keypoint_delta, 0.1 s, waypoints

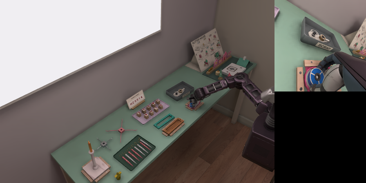R 360 1152 1299, 1 100 -1, -5 1 100, 34, tips 13 15 105, 19 62 106, 5 61 105, -9 36 47, -18 36 43. Base. Camera 1173, -3 62 79, 100 5 0

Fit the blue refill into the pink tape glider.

R499501499500501516502501487t502529491i499485496m500486495r500500500l500500500 B499500500
